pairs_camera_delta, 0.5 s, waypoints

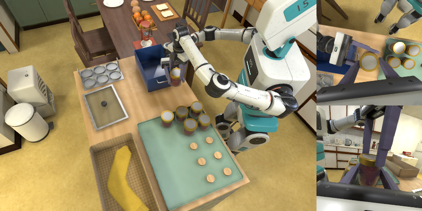R 106 -144 1184, 16 86 -49, -99 13 -10, 71. L 104 -186 1153, -1 57 82, 63 64 -44, 73. Base. Camera 1068, 0 -57 -82

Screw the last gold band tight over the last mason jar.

R: position x=+1 y=-1 z=-1 rotation rx=+0.0 ry=-0.1 rz=-0.3 grip=-10 | L: position x=+1 y=+0 z=+0 rotation rx=-0.3 ry=+10.0 rz=+14.6 grip=-9 | base forward=+0 left=+0 turn_left=+0.0
